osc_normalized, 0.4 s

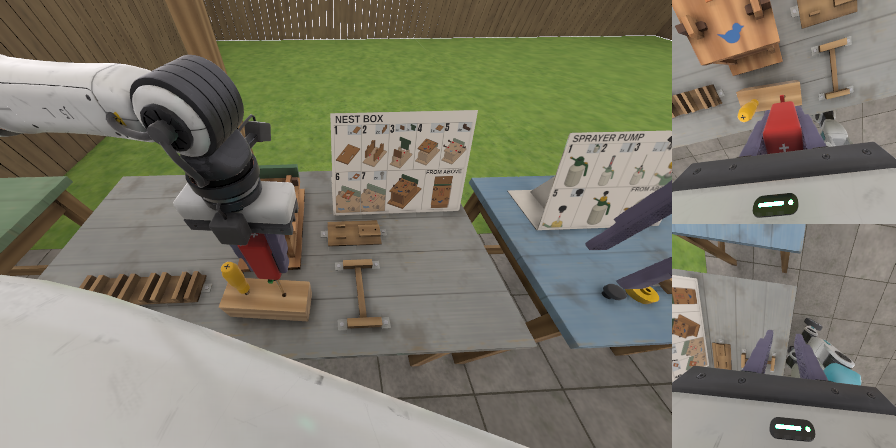R 369 -264 327, 0 0 -100, -95 -32 0, 40. L 286 188 220, -1 0 -100, 23 -97 0, 42. Base. Head 17 52. Camera 142 22 564, 59 18 -78, 29 -96 0

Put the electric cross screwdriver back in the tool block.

[0.000, 0.000, 0.000, 0.000, 0.000, 0.000, 0.37, 0.000, 0.000, -0.069, 0.000, 0.000, 0.000, 0.50, 0.000, 0.000, 0.000, 0.000, 0.000]
